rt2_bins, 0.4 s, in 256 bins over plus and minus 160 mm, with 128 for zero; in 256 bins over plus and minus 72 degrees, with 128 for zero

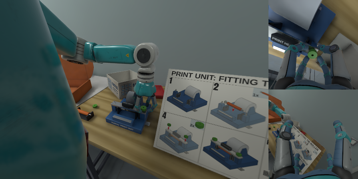R 430 -166 422, 40 91 -7, 85 -40 -36, 126, tips 0 -73 123, 72 0 123, 0 72 123, -72 0 123. L 343 299 88, 1 0 -100, 96 27 1, 36, tips 0 25 123, 26 0 123, 0 -25 123, -25 0 123. Base. Head 54 27. Camera 130 74 333, 52 72 -46, 81 -59 0

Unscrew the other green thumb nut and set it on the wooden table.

0 128 128 128 128 128 128 0 128 128 128 128 128 128 128 128 128 128 128 128 128 128 128 128 128 46 199 128 125 129 124 128 128 128 132 128 131 128 128 128 128 128 128 128
